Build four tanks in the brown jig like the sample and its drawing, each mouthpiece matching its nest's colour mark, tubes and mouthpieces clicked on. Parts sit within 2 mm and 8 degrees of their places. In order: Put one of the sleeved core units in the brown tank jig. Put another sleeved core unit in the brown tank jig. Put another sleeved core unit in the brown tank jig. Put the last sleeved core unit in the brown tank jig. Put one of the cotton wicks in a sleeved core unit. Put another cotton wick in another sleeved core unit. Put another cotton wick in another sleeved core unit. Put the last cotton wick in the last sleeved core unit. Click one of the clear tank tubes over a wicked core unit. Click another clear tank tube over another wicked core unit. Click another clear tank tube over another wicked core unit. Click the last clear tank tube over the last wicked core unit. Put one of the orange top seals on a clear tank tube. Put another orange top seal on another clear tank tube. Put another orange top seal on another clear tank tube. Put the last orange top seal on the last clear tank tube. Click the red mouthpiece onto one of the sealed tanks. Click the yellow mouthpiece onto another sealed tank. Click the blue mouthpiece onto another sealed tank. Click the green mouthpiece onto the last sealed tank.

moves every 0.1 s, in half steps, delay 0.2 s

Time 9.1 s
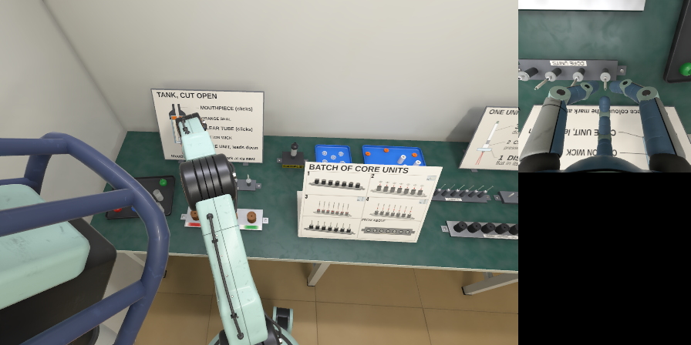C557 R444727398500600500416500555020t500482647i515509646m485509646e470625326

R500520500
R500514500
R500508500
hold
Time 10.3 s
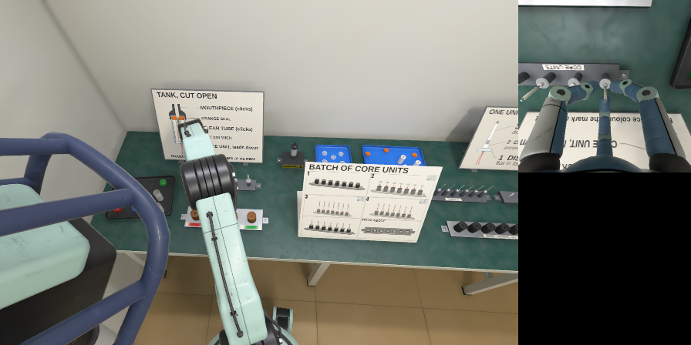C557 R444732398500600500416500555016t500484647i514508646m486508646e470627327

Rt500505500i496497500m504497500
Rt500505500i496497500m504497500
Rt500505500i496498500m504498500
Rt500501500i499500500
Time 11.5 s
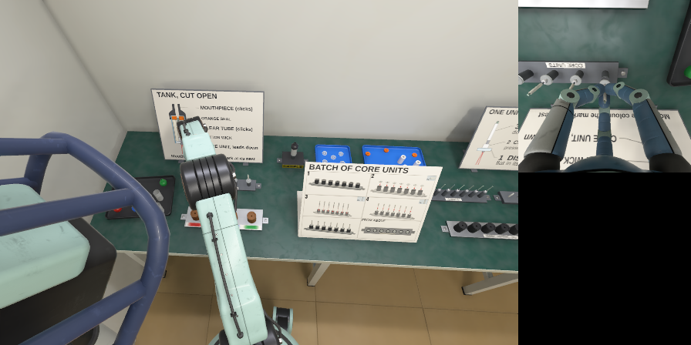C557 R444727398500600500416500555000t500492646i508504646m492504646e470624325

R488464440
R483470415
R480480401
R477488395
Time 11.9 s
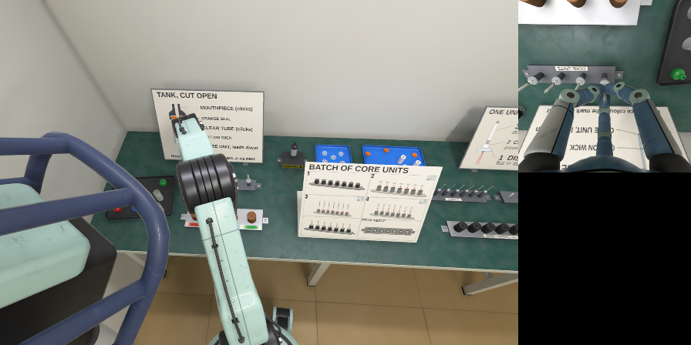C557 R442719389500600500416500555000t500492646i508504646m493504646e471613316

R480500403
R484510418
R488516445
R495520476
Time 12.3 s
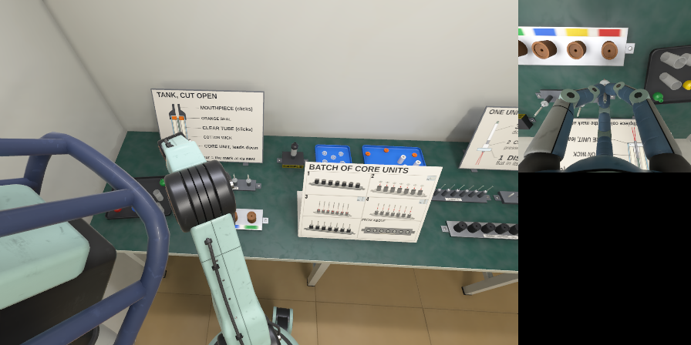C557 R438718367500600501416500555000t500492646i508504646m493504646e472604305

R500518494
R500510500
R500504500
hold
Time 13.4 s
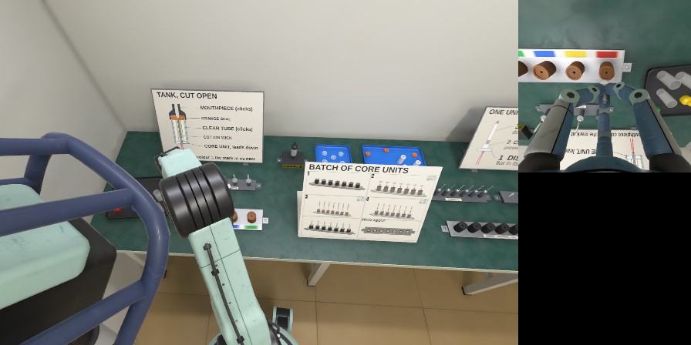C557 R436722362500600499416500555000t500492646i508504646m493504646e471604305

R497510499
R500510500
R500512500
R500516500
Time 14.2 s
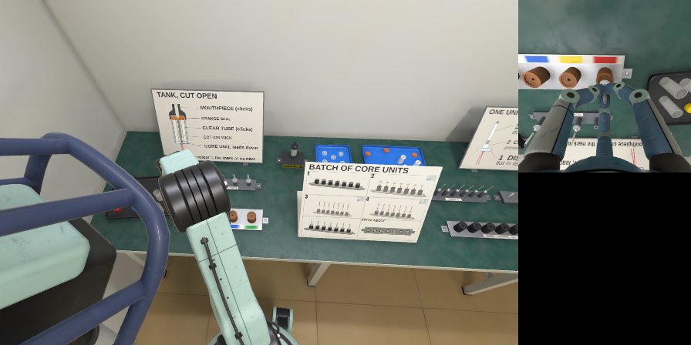C557 R435729361500600497416502555001t500492646i508504646m492504646e469607309

R500512500
R500506500
R500504500
hold
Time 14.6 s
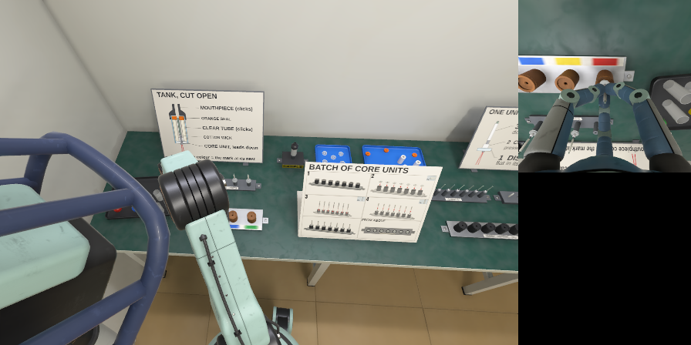C557 R436732361500600497416502555000t500492646i508504646m492504646e468609310

hold
Ri496498498m503499499
Rt500501499i499499499m501500499
Rt500499500i501501500m499501500
Rt500497500i503502500m497502500
Rt500495500i504502500m495502500
Rt500490500i507504500m493504500
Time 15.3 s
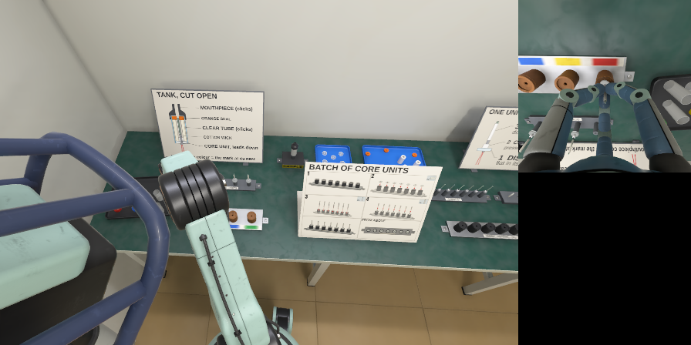C557 R436732361500600497416502555004t500491646i509505646m491505646e468609310

Rt500493500i505503500
hold
R500496500m499501501
R500478500
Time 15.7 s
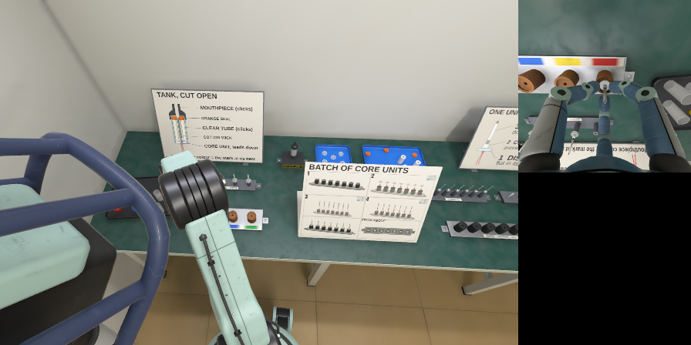C557 R435732361500600497416502555019t500483646i515508646m485508646e468609310

R501458502
R510440515
R521434533
R535450557502500499500
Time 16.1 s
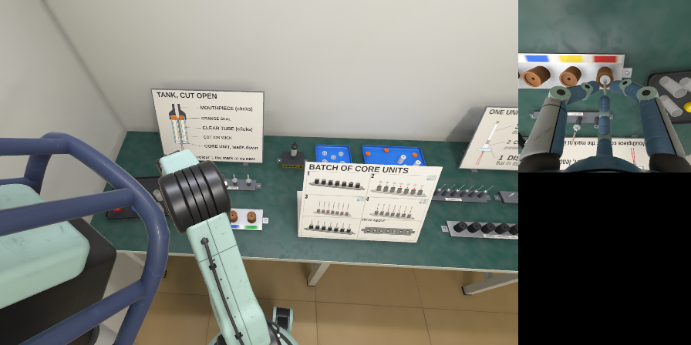C557 R436724362500600497416501555019t500482646i515509646m485509647e471605307

R546472577
R552486587
R553494589503500501500
R552500587
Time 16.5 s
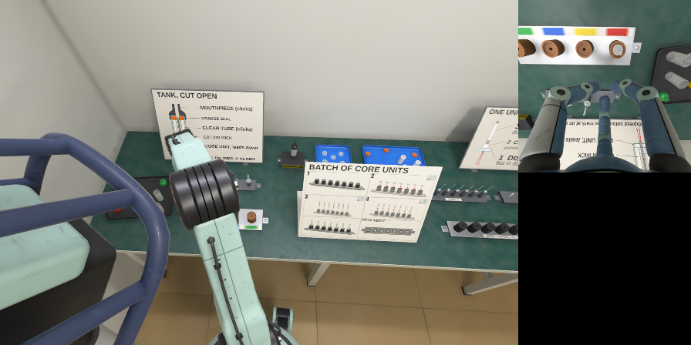C557 R446716378500600498416501555019t500482646i515509646m485509647e474608311

R551506583
R541516568
R530524551504500499500
R516522526
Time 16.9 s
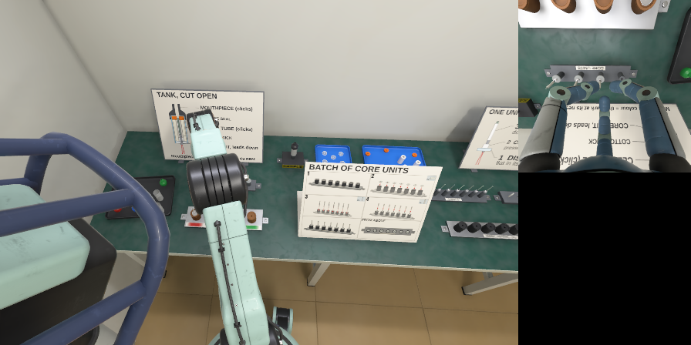C557 R456717396499600498416500555019t500482646i515509646m485509647e477617321

R505518509
R500512500
R499508498
hold
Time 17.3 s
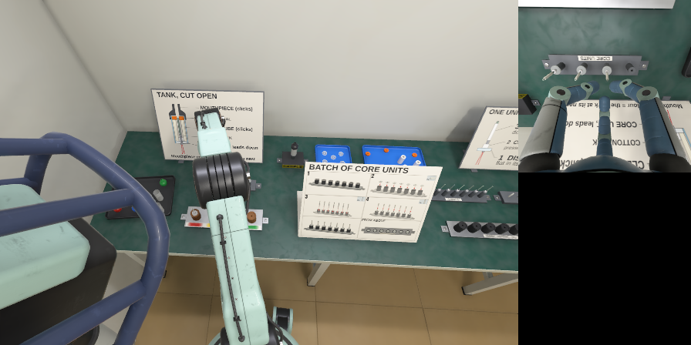C557 R458721399500600500416500554019t500482646i515509646m485509647e477620324

hold
hold
R499502496
R495504493
R495504491
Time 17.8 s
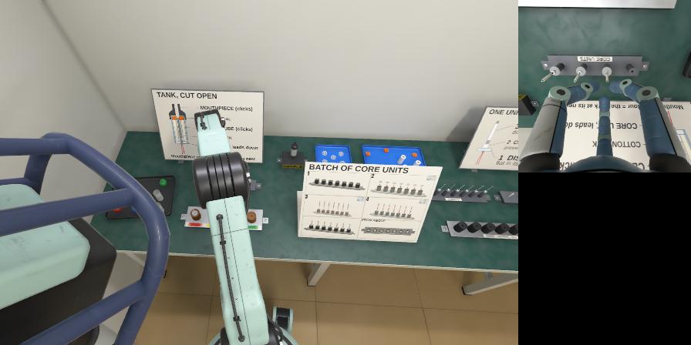C557 R458722399500600500416500554019t500482646i515509646m485509647e477620323

R495504493
R499510496
R499514498
R499520498
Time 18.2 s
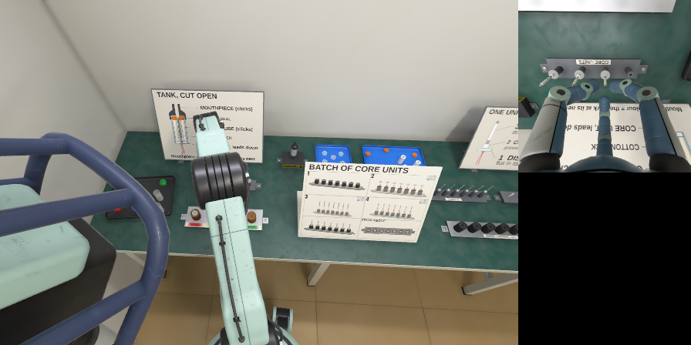C557 R457723397500600500416500554019t500482646i515509646m485509647e477619323

R500526500
R500528500
R500526500
R500522500
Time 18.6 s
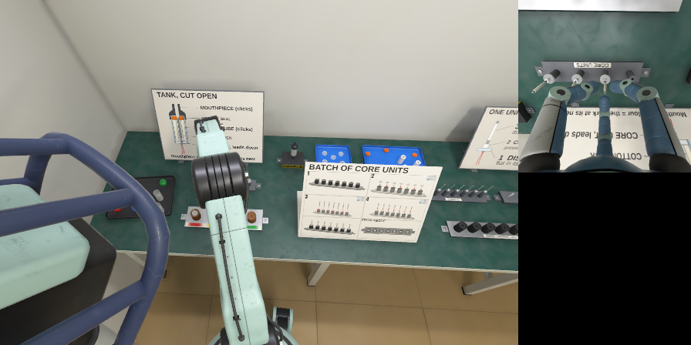C557 R457728397500600500416500554019t500482646i515509646m485509647e477621325

R500514500
R500508500
R500504500
hold
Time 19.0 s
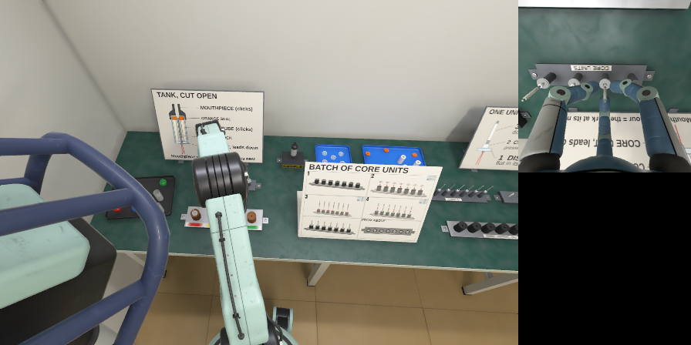C557 R457732397500600500416500554019t500482646i515509646m485509647e476623326

hold
Rt500504500i496498500m505497500
hold
Rt500504500m505497499
Rt500504500i496498500m505497499
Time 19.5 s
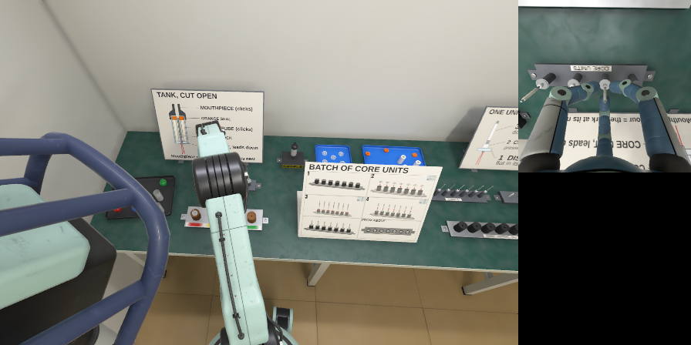C557 R457732397500600500416500554013t500485646i513507646m488507647e476623326

Rt500504500i496498500m505497500
Rt500504500i496498500
Rt500504500i496498500m504498500
Rt500504500i500499500m501500500
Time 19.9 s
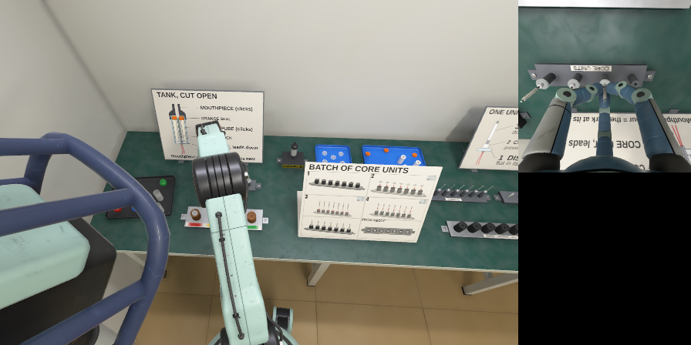C557 R457732397500600500416500554003t500490646i509505647m493504647e476623326

Rt500502498i496498497m505497497
Rt500503498i494496496m507496496
R500494500m506496496
R500482500t500503498i495497497
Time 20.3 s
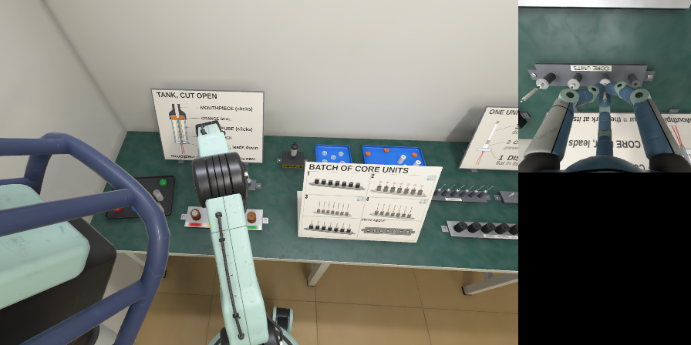C557 R457732397500600500416500554001t500491646i508505646m494504647e476623326

R500470500
R500464500
R499464487
R496462467m504498498
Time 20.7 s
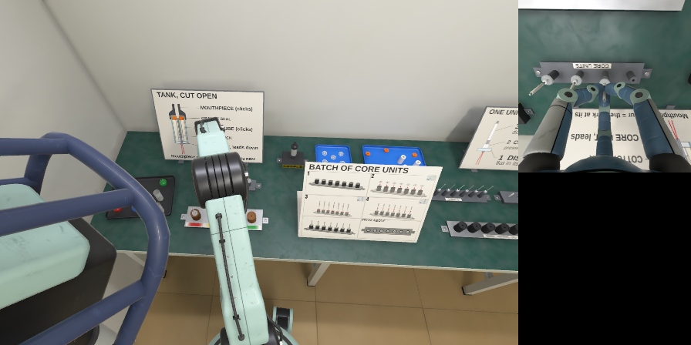C557 R457726397500600500416500554000t500491646i508504646m494503646e477620324

R492466439
R490474412
R489484397
R487492394
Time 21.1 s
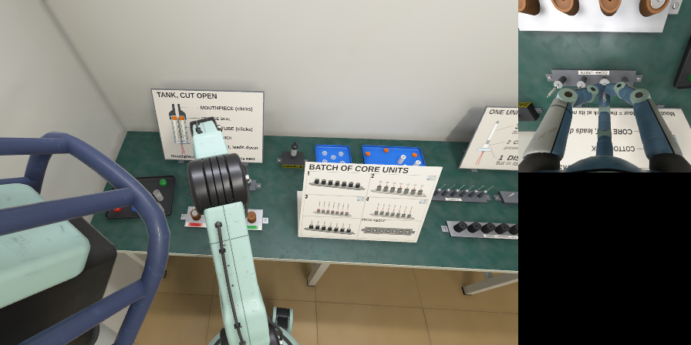C557 R456719384500600501416499554000t500491646i508504646m494503646e478610314

R489502404
R490512418
R494518445
R497520475
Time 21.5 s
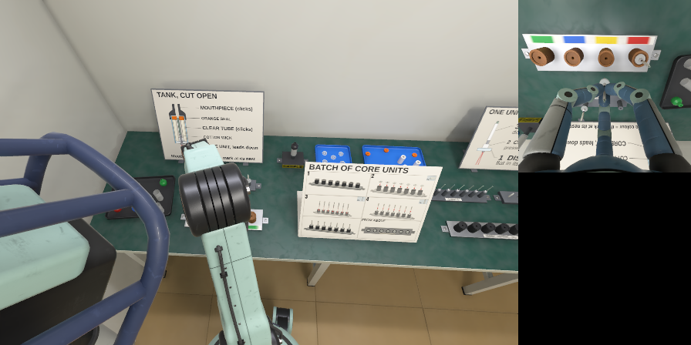C557 R454719363500600501416499555000t500491646i508504646m494503646e479600302

R500516494
R500510500
R501504502
hold
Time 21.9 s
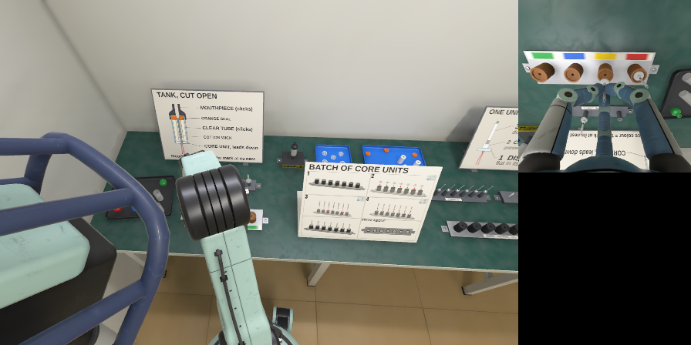C557 R453723360500600500416500555000t500491646i508504646m494503646e479600302

hold
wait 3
R498504501496500500500
R496508501494500500500
R498512501
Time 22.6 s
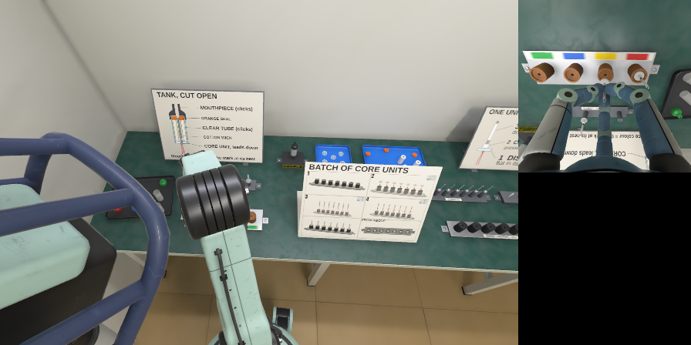C557 R453723360500600500416500555000t500491646i508504646m494503646e478601303

R498512501
R500512500
R500514500
R500522500
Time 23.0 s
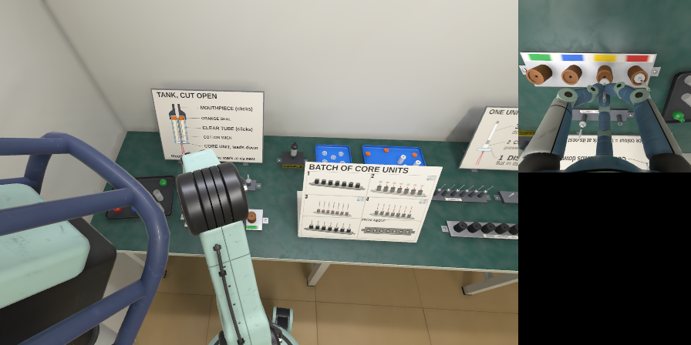C557 R453725360500600497416501554000t500491646i508504646m494503646e478603305

R499526498
R500522500
R500514500
R500510500
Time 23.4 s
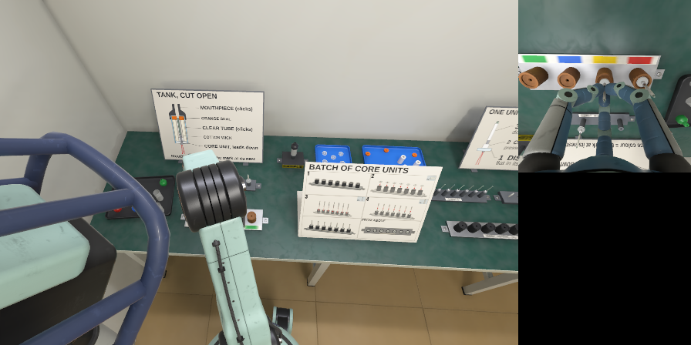C557 R453730360500600497416501555000t500491646i508504646m494503646e477605307

R500506500
hold
Ri496497498
hold
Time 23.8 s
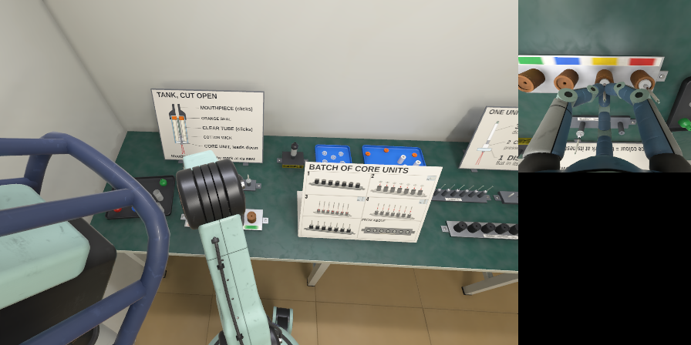C557 R453732360500600497416501555000t500491646i508504646m494503646e476605308

hold
Rt500502499i498499499m502499499
Rt500499500i499500500m500500501
Rt500498500i502501500m498501500
Rt500496500i504502500m496502500
R500502500t500492500i507504500m491506499
Rt500494500m492505500
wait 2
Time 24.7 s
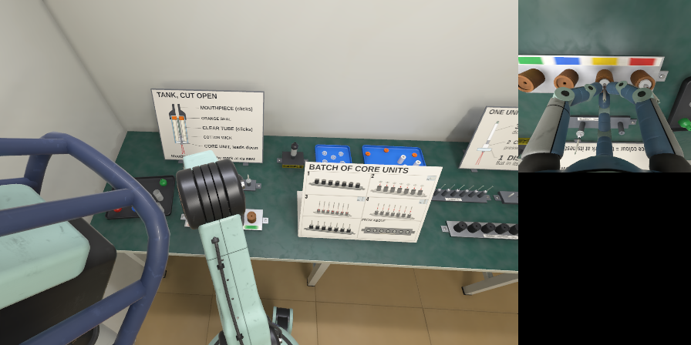C557 R453732360500600497416501555013t500484646i513507646m488507646e476605308

R500488500
R500468500t500499501
R503448507
R510434520
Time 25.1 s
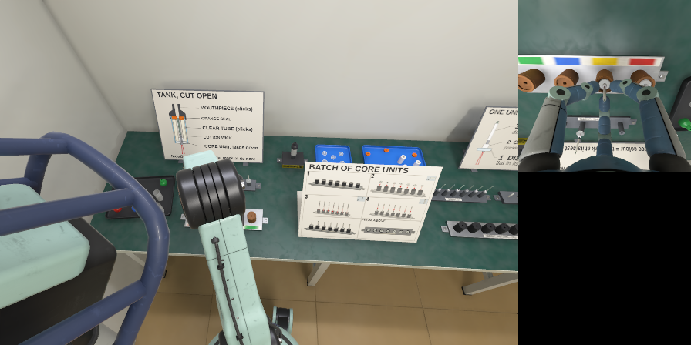C557 R453730360500600497416501555019t500483646i516509646m485509647e477604306

R523440545
R537462569502500499500
R545482584
R547490589
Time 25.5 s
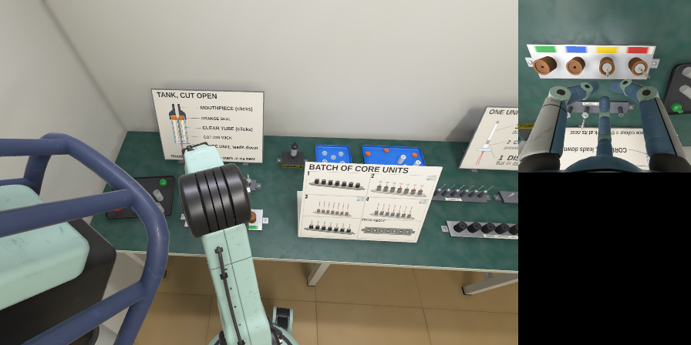C557 R457717367500600498416501555020t500482647i516509646m485509647e480602305

R545498590502500499500
R545504590
R541512579
R531520559
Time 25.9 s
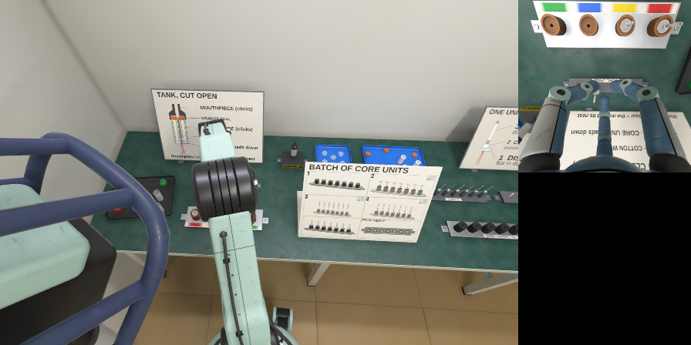C557 R466716387500600498416501555020t500482647i516509646m485509647e482611316

R521524537504500500500
R508520516
R501514502502500499500
R499510498
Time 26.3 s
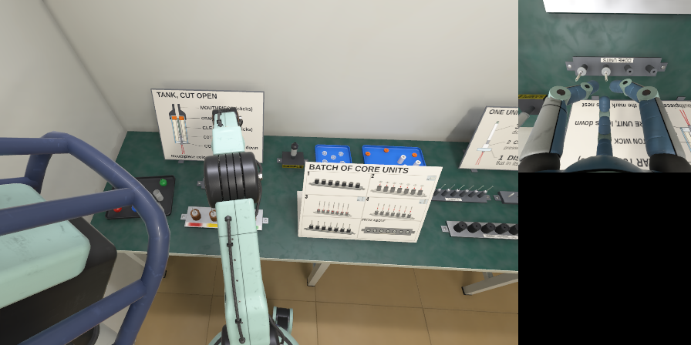C557 R472720398500600500416500555020t500482647i516509646m485509647e484617322

hold
hold
R500500500
hold
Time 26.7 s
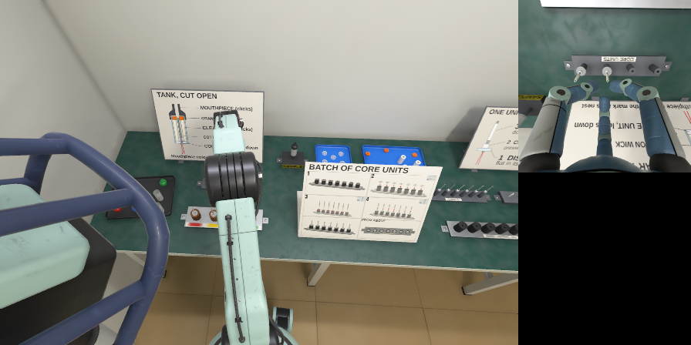C557 R472722398500600500416500555020t500482647i516509646m485509647e484617323

hold
R497502497
R495504493
R495504491
R495504491
R496508495
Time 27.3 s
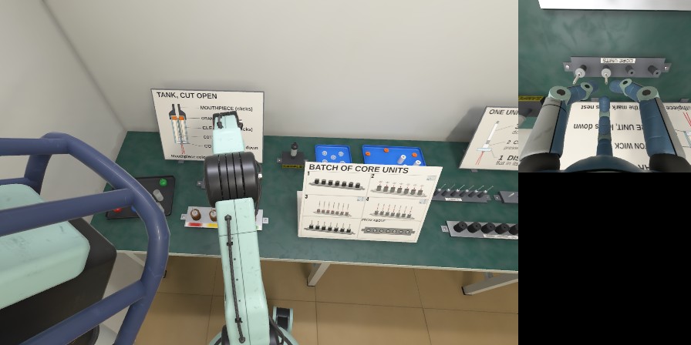C557 R472722397500600500416500554020t500482647i516509646m485509647e483617322

R499514498
R500522500
R500526500
R500526500
